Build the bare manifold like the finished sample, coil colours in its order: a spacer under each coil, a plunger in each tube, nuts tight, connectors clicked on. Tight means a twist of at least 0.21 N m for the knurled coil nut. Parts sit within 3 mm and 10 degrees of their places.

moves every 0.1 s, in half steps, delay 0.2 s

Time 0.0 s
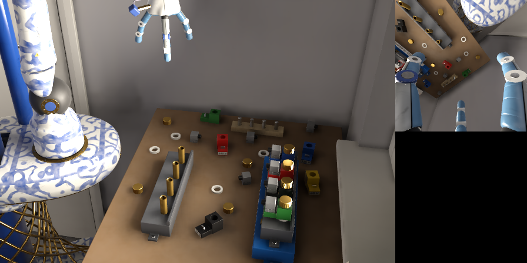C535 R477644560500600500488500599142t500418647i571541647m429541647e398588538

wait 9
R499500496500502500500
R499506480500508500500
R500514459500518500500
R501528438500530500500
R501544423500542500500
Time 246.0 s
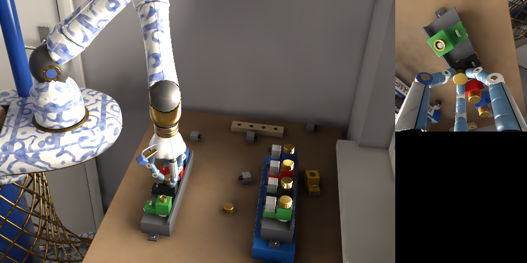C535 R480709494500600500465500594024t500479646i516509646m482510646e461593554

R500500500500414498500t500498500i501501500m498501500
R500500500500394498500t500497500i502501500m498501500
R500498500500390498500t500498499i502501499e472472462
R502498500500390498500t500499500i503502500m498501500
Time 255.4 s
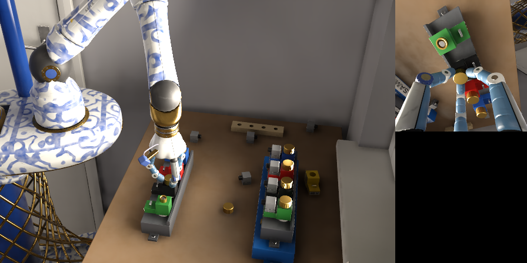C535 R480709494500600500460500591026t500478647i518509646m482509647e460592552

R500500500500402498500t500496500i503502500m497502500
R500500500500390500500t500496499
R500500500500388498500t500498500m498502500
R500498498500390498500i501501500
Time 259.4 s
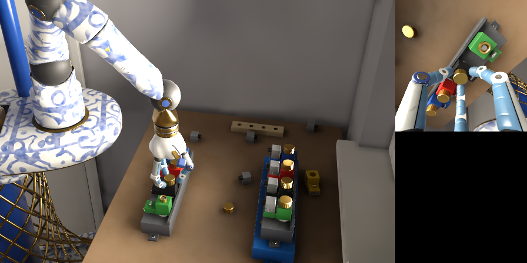C535 R480709495501600501401501511036t500474647i522513646m478513647e423588495

hold
Rt500506500i496498500m505498500e496504493
R500498500500502500500
Rt500506500i496498500m505497500e493508487
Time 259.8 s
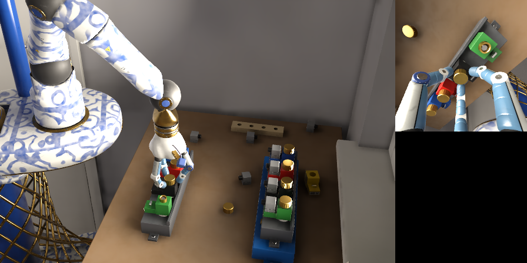C535 R480709495501600501401501511036t500474647i522513646m478513647e423588495

R500500500500500500500i496497500m505497500
Rt500500499i496497500m500499499e493508487
R500500500500508500500m500500499e493508487
R500500500500544500500t500506498i496497498m507496497e500502498
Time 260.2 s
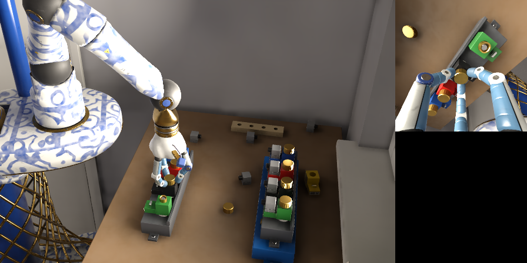C535 R480709495501600501401501511026t500479647i518511646m482511647e422589493

R500500500500584500500t500514495i487493493m516490492
R500500502502604500500t500518492i481490489m522486488
R500500502502608500500t500519491i479490487m523485486
R500498500500610502500t500520490i476488485m524484485
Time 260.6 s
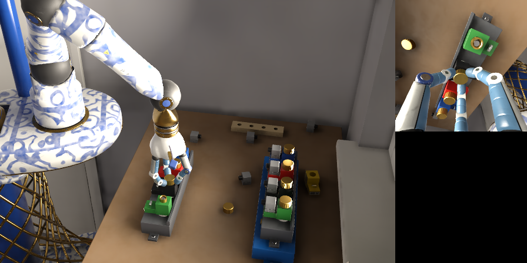C535 R480709494501600500409500541024t500480647i517509646m483511647e422589493

R500498500500608502500t500521489i475488484m524483483
R500498500500608500500
R500498500500608500500
R500498500502608501500
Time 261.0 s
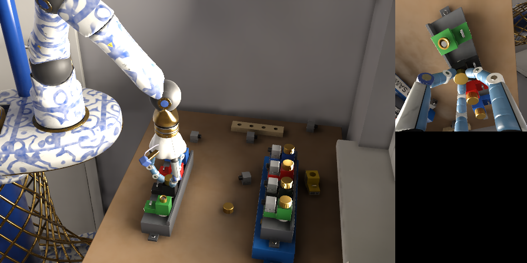C535 R480710495501600501466500594022t500481646i516509646m484511646e427585500

R500498500502608501500
R500498500500608500500
R500498502500608500500
R500498500502608501500t500520490i475488484m524482484
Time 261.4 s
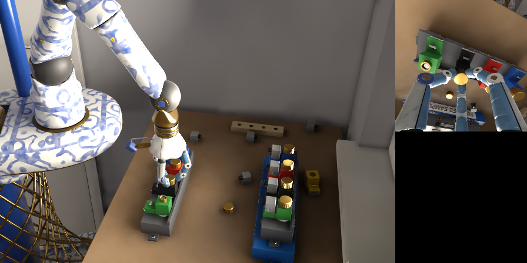C535 R480710495501600501544499590022t500482646i516509646m484511646e431583507

R500498500502608501500
R500498500500608502500
R500498500500610500500
R500498500500610500500
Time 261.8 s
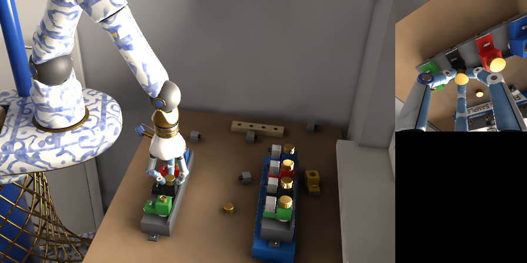C535 R480710495501600501595499531022t500481646i516509646m484511646e434581513

R500498500502610500500
R500498500502608501500e511498518
R500498500502608501500
R500498500500602502500
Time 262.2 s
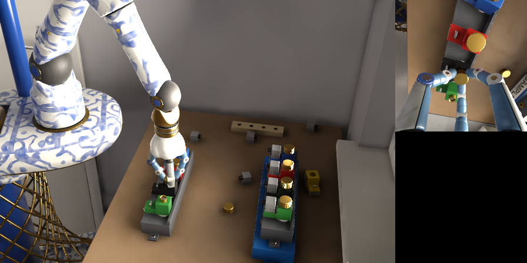C535 R480710495501600501588500453022t500481646i516509646m483511647e438581518

R500498500500592500500
R498498500500582500500
R498498500500574500500i475489484m524481484
R498498500500564500500
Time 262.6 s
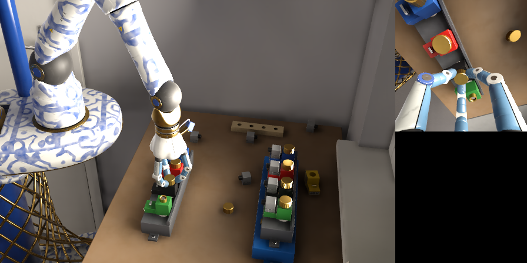C535 R480710495500600501532501405022t500481646i516509646m484511647e441581523

R498498500500556500500
R498498500500552500500
R498498500500552500500
R498498500502552500500
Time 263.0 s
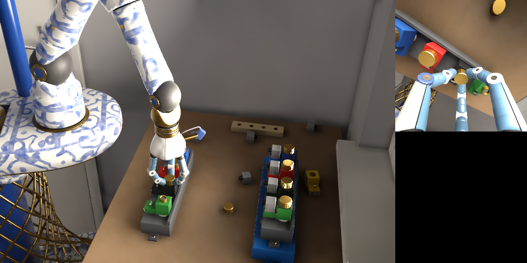C535 R480710494501600500484501401022t500481646i516509646m484511647e443581526

R500498502502552500500i473491484m522480484
R500498502500552502500
R500498502500550502500
R500498500500538500500i472492483m521478484
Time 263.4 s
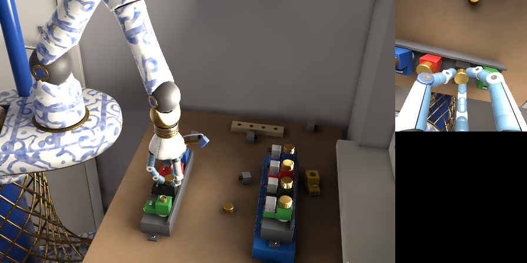C535 R480710494501600501449501414022t500481646i517508646m485512646e444582528

R498498500500526500500i471493483m520476483
R499498502500518500500i471495483m519474483
R499498502500518500500
R499498502500518500500i470497484m518473483
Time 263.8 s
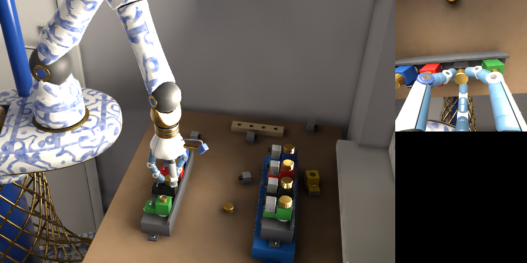C535 R480710494500600501427501432022t500481646i518506646m486514646e446582530

R499498502500518500500
R499498502500518500500i470498484m518472483
R500500500500498500500
Rt501520490i470499484m517471483
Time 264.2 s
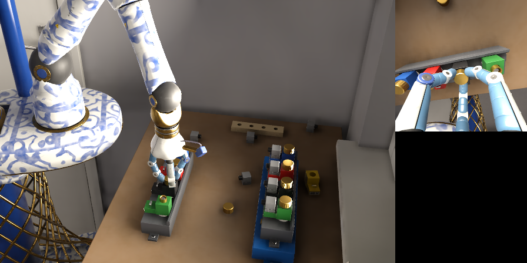C535 R480710494501600501419501442022t500482646i518506646m486514646e446582531

hold
hold
Rt501520490i471500484m518470482
Rt501517491i475495486m520476484
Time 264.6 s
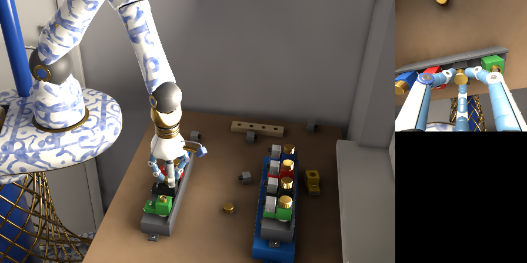C535 R481710494500600501420501441022t500481646i517507645m485513647e447582531

R499498502500502500500t500507497i490498496m507489495
Rt500499500i501500500m500501500
Rm499501500
Rt500499500i501502500m498500500
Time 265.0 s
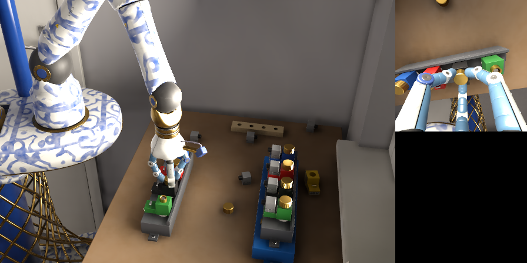C535 R480710494500600501419501441022t500481646i517506645m485513647e447582531

Rt500498500m498500500
Rt500496500i502503500m495501500
R500500500t500495500i503505500m495500500
Ri503506500m496499500
Rt500499500i501503501m498498500
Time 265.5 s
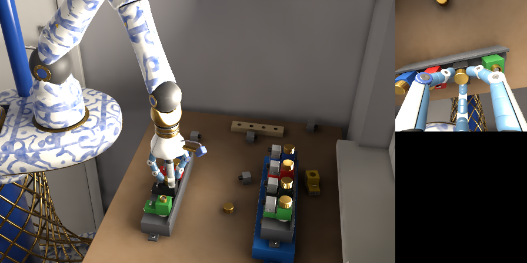C535 R480709494500600501419501441029t500478647i520508646m482515647e446582532

R500484500t500498500i502502501m497499500
R500466500500496500500t500498500
R506462499500476500500
R514472498500452500500
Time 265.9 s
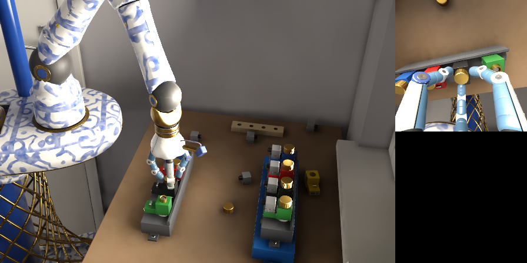C535 R480708494500600501419501441036t500474647i523513647m478514647e446582532

R526486495500430500500
R533496493500418498500
R538506494500414498500
R540512494498414500500
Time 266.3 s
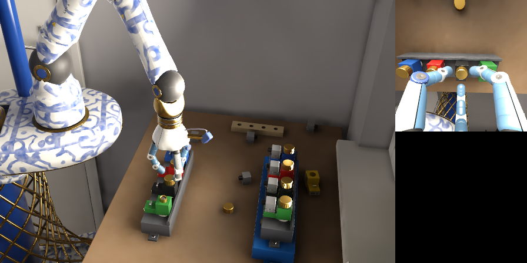C535 R483702494500600501441501419039t500472647i524514647m476514647e443580532

R544516493498414499500
R544520493500416498500
R544522493500416498500
R546522494500418498500
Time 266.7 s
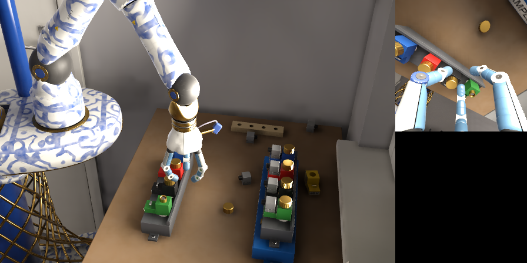C535 R492705493500600500501500400039t500472647i524514647m476514647e446583527

R548524494500418498500
R547526492500418500500
R547528492500418500500
R550528493500420498500
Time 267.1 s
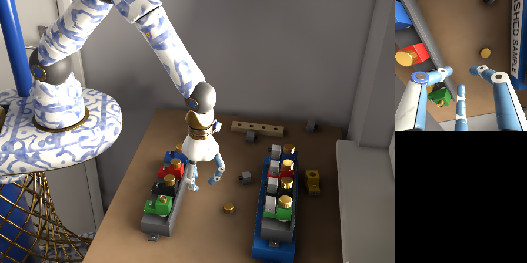C535 R502710491500600500558500419039t500472647i524514647m476514647e452589521

R550528493500422498500
R549528491500428498500
R542524493500444498500
R531518494500462498500
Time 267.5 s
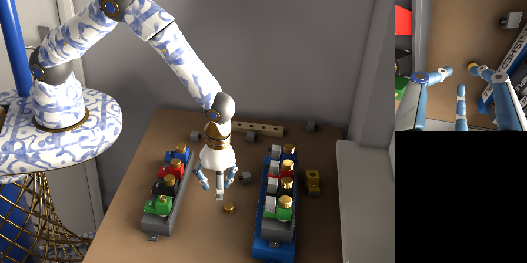C535 R512716490499600500594501466039t500472647i524514647m476514647e458598514

R518508497500480498500
hold
hold
hold
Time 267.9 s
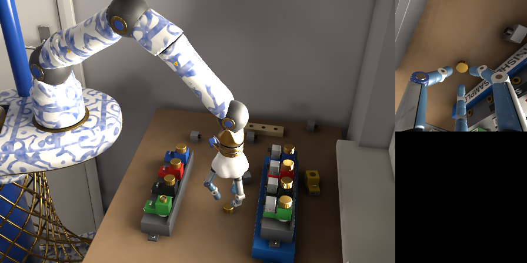C535 R519720488500600501600500496039t500472647i524514647m476514647e461604510

R499524502
R497546505498500500500
R499550504e514528490
R500538502e510522489
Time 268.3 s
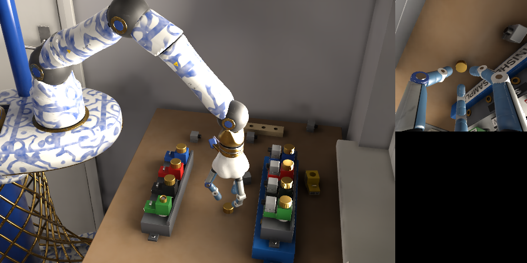C535 R519722489500600500600500496039t500472647i524514647m476514647e462605510

R500520500
hold
hold
hold
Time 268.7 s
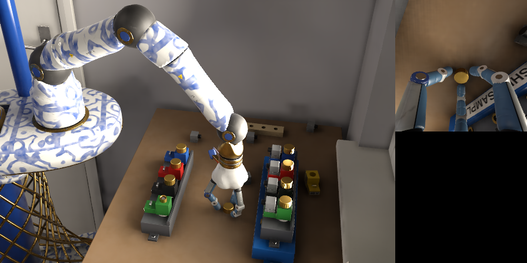C535 R519730489500600500600500497039t500472647i524514647m476514647e464610509

Rt500503500i497498500m503498500
Rt500505500i495497500m505497500
Rt500505500
Rt500505500i495497500m505497500
Rt500505500i495497500m505497500
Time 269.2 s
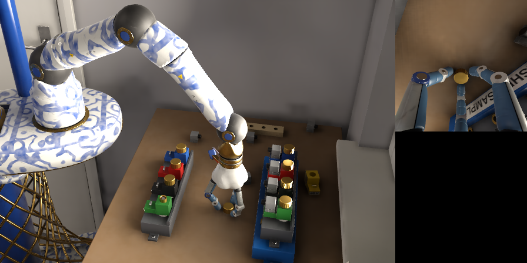C535 R519730489500600499600500497035t500475647i522513647m478513647e464610509

Rt500505500i495497500m505497500
Rt500501500i497498499m503499499
Rt500505497i492496496m508496496
Rt500509495i487493493m513493493
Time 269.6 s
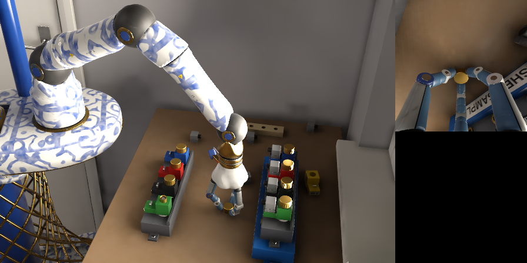C535 R519730489500600499600500497025t500479647i518510648m482510648e464609509

Rt500512494i485492491m515491491
R500498500500498500500t500511495i486492492m514492492
R500486500500494500500
R498474499500486500500
R489470497500462500500
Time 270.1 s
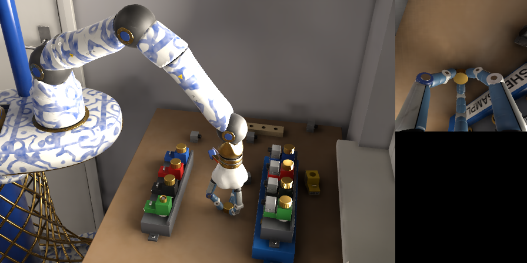C535 R519730489500600500600500498023t500480646i516509646m483509646e464610509

R480470495500438500500
R473468490500424500500
R466468490500418500500
R465470491500416500500
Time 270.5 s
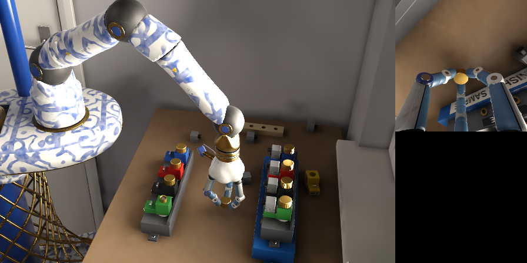C535 R516723488500600499595500530023t500480646i516509646m483509646e460605507

R462470489500412502500
R462470487500414502500
R460470488500414502500
R458472488500416500500
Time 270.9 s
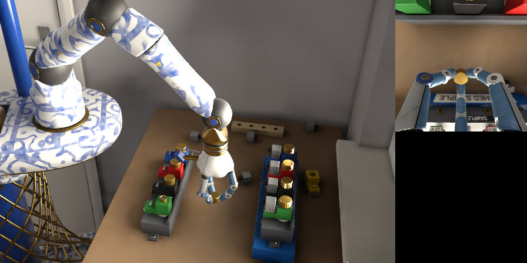C535 R509717486500600500559500581023t500480646i516509646m483509646e451600502

R458474488500414500500
R458476488500416500500
R455476487500414502500
R455478487500416502500
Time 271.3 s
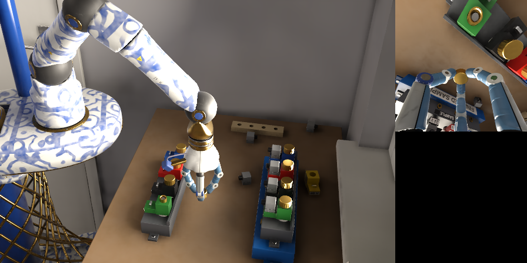C535 R499710483501600500492500600023t500480646i516509646m483509646e438594496

R453478487500416502500
R451482486500416500500
R451484486500416500500e441494480
R449488486500420500500e443498480
